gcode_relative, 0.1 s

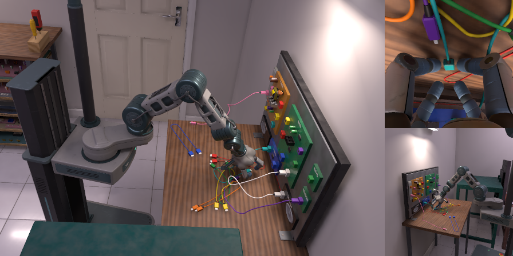R 694 169 30, 43 35 -83, 2 92 39, 37, tips 0 -30 157, 31 0 157, 0 26 156, -26 0 156. Base. Camera 528 -918 1068, -9 78 -62, 98 18 9

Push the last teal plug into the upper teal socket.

G91 G1 X-1.4 Y-0.7 Z-0.2 A1.8 B-2.4 C0.6 S40.7
M100 (middle) 0.0 1.1 0.7
